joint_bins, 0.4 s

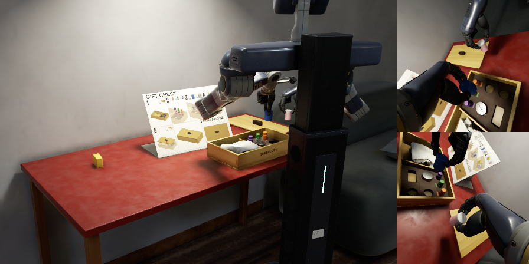R joints 57 56 -54 79 83 -93 -59, 504 -280 910, 2 6 -100, 36 93 6, 24, tips 16 25 124, 23 64 125, 6 64 125, -10 42 56, -22 42 51. L joints -3 61 -68 102 26 -98 60, 416 -117 946, 5 -2 -100, -92 39 -5, 29, tips 15 -23 125, 23 -67 126, 6 -66 125, -11 -43 56, -22 -42 51. Torso joints 544. Base. Camera -1209 824 1452, 89 -33 -31, -34 -94 0

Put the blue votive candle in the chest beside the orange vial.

128 128 128 128 128 128 128 26 128 128 128 128 128 128 128 128 128 128 128 128 128 128 128 116 103 109 99 97 160 141 38 128 128 128 128 128 128 128 128 128 128 128 128 128 128 128 128 128 128 128
